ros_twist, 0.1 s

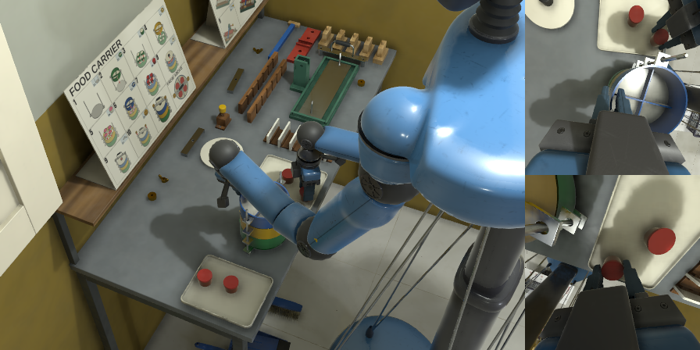R 426 -152 859, 0 0 -100, 68 -73 0, 39. L 529 14 956, 0 -35 -94, -100 -7 2, 16. Base. Camera -142 965 2315, 36 -56 -74, -84 -54 0

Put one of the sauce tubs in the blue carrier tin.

right_twist: {linear: {x: 0.018, y: 0.010, z: 0.141}, angular: {x: 0.00, y: 0.00, z: 0.00}}
right_gripper: {position: 0.036}
left_twist: {linear: {x: 0.020, y: 0.047, z: 0.099}, angular: {x: 0.00, y: 0.00, z: 0.00}}
left_gripper: {position: 0.054}
cmd_vel: {linear: {x: 0.000, y: 0.000}, angular: {z: 0.00}}
